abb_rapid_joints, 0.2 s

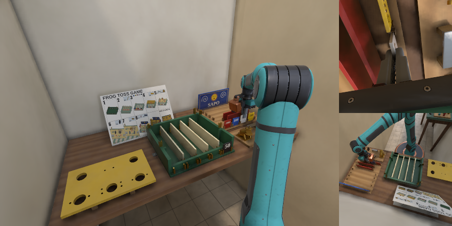R joints 43 11 97 0 72 -132, 568 -481 862, 0 0 -100, -100 2 0, 4. Base. Camera -72 333 1354, 83 -36 -43, -43 -90 -6
MoveAbsJ [43.5,11.3,96.6,0.0,72.0,-132.4], vmax, fine, tool0;
g_MoveTo 3.8;
Set_base [0.0,0.0,0.0];

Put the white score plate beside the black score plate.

MoveAbsJ [43.5,10.4,93.8,0.0,75.6,-132.4], vmax, fine, tool0;
g_MoveTo 0.0;
Set_base [0.0,-0.1,0.0];
